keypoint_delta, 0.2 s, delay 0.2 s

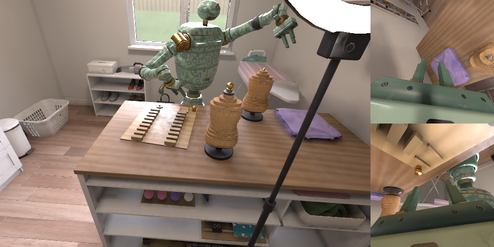R -9 506 1163, 49 78 39, -74 14 66, 62. L 579 157 1106, 23 70 -68, -41 70 58, 29. Base. Camera 1443, 2 53 85, 100 -5 0

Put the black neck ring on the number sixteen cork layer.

R404538499497499518488485523 L500500500500501500500501500 B500500500
